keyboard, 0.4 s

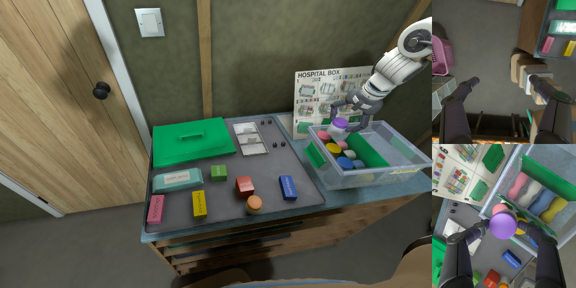R 438 399 487, 3 96 28, 60 20 -77, 45, tips 0 -31 146, 0 31 146. L -441 215 143, 0 100 0, 95 0 31, 91, tips 0 54 146, 0 -53 147. Base. Head -18 46. Camera 600, 0 72 69, 100 0 0

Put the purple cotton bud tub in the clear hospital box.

R> a4 r2 s1 x14 L> a4 f1 s1 B -1 -10 0.0
